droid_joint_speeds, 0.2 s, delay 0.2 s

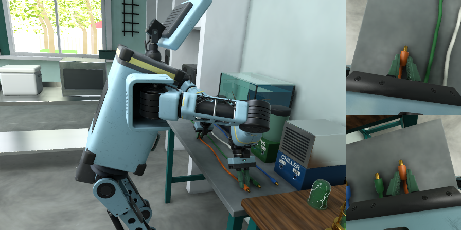R joints 109 25 -126 97 -104 83 -14, 456 -247 817, 0 -50 -87, -100 -1 0, 18. L joints 105 34 -120 100 69 -88 163, 450 288 816, -1 51 -86, 100 1 0, 17. Torso joints 460. Base. Camera -108 -1021 1415, 26 91 -31, 97 -25 6

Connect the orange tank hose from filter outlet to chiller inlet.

[0.15, 0.07, 0.05, 0.15, 0.09, 0.11, -0.01, 1.00, 0.13, 0.07, 0.08, 0.15, 0.09, -0.14, -0.01, 1.00, 0.000, 0.000, 0.000, 0.00]
